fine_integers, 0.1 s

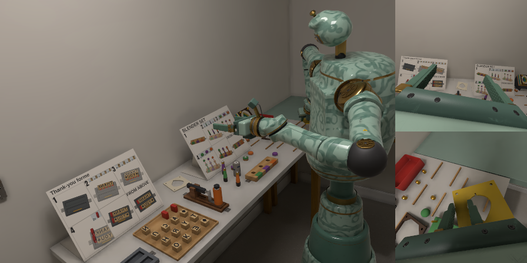R 29 -683 92, 4 -68 -73, -100 -6 -1, 30. L 466 193 434, 79 -60 -7, -61 -79 -11, 110. Base. Camera 393 1269 837, 16 -92 -37, -98 -12 -12
2920,-68344,9160,18389,-17368,7344,2986,46555,19278,43427,19177,-7693,18572,11000,0,0,0

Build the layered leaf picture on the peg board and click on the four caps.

3508,-68191,9074,16653,-18535,6686,2753,46557,19287,43423,19173,-7694,18572,11000,5,3,0
